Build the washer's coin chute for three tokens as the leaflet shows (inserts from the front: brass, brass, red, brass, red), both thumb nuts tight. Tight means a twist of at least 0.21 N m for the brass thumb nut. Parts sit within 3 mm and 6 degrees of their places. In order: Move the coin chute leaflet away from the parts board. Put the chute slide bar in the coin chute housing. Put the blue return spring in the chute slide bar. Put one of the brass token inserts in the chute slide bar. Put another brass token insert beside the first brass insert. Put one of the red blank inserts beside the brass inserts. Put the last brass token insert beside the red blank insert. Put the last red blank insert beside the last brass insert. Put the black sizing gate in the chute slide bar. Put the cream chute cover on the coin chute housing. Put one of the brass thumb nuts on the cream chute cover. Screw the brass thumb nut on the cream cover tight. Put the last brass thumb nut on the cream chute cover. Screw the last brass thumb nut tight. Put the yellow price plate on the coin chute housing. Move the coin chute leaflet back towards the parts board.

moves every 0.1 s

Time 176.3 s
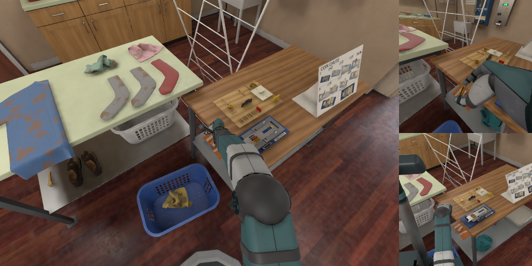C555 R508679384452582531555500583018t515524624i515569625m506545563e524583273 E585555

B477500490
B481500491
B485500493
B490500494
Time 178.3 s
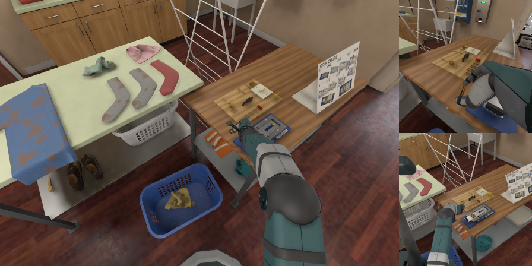C555 R543678386459583538569500573018t514524624i515569625m506545563e539584273 E585555

R552500501500507500500
R552500501500507500500t502516497
R550499502500507499500
R542499501500506500500
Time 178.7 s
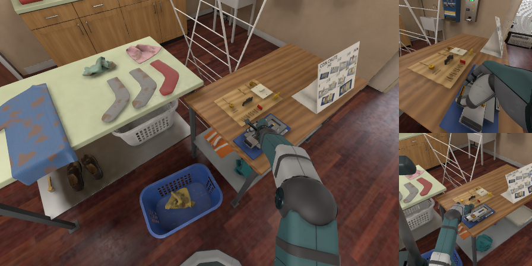C555 R564678387463583542576500565018t514524624i515569625m506545563e547587273 E585555

R531500500500504500500
R517499500
hold
R502500500500500500500
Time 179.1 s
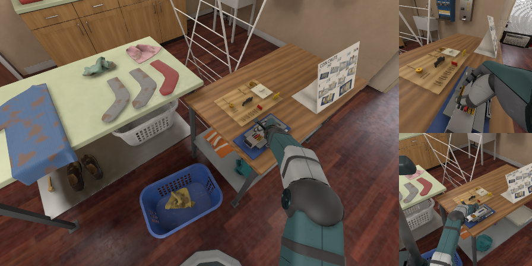C555 R572678387465583543578500562018t514524624i515569625m506545563e550589272 E585555

hold
R500500499
hold
hold
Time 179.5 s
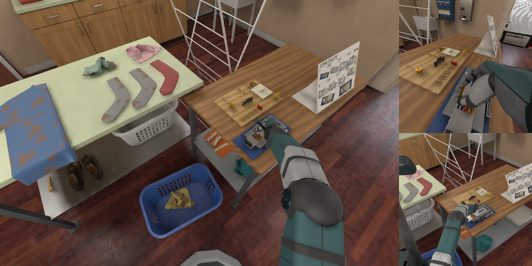C555 R572679387465583543578500562018t514524624i515569625m506545563e551589272 E585555

R502507496501501500500
R504515492502502501500t503516496
R504520493
R501520497
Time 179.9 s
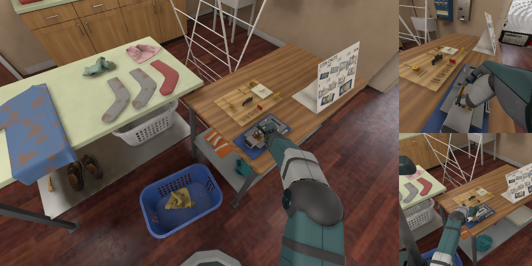C555 R573684385465582545579500561018t515524624i515569625m506545563e551590273 E585555

R500513500
hold
hold
hold
hold
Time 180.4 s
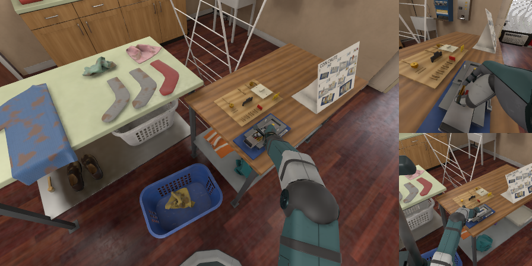C555 R573687385465582545579500561018t516524624i515569625m506545563e552593273 E585555

R500501499
R500502499499500500500
R500503499
R500502500
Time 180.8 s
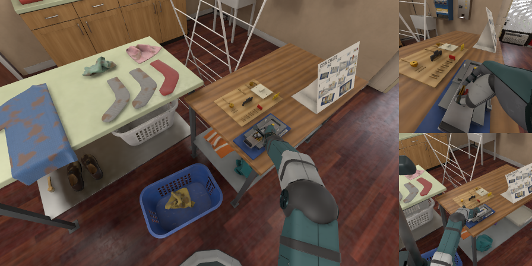C555 R573688385465582545579501561018t516524624i515569625m506545563e552593273 E585555

R500502500
R500502500
R500504500
R500504500
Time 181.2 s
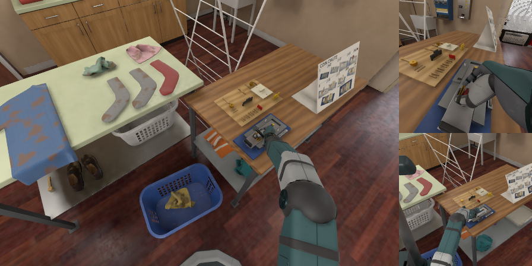C555 R573689385465582545579501561018t516524624i515569625m506545563e552595274 E585555

R500505499
R500504499
hold
R500501500
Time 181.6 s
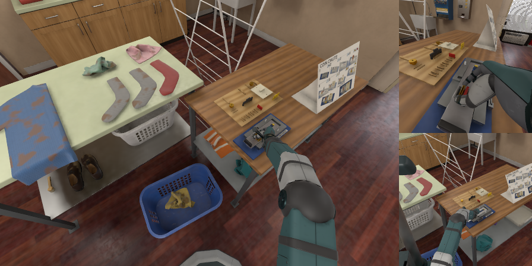C555 R573691385465582545579501561018t516524624i515569625m506545563e552596274 E585555

hold
hold
Rt500512497i501488497
Rt500504499i500496499
Rt500499500i500501500
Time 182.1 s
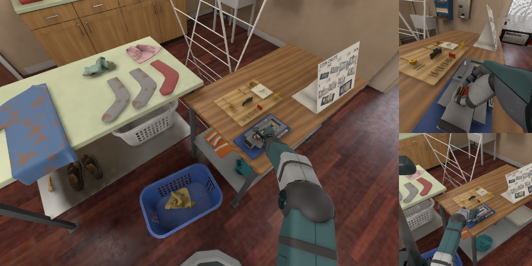C555 R573691385465582545579501561019t515523624i515570625m506545563e552596274 E585555

Rt500497500i500503500
Rt501495500i501505500
Rt500493500i500507500m500499505
Rt500495500i500505500m500498507
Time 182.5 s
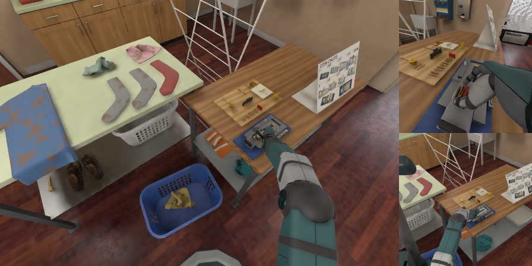C555 R573691385465582545579501561028t516517624i515576625m506544565e552596274 E585555

Rt500498500i500502500m500499509
hold
Rm500501504
hold
hold
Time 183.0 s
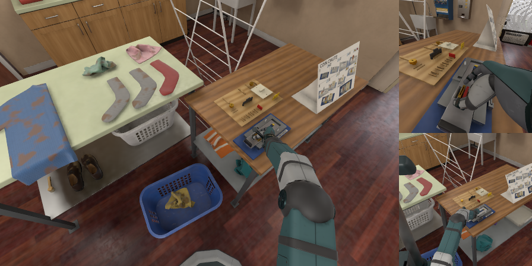C555 R573691385465582545579501561029t516516624i515577625m506544574e552596274 E585555

Rm500500501
hold
R500498500
R500492500
R499485499
R493479498500499499500
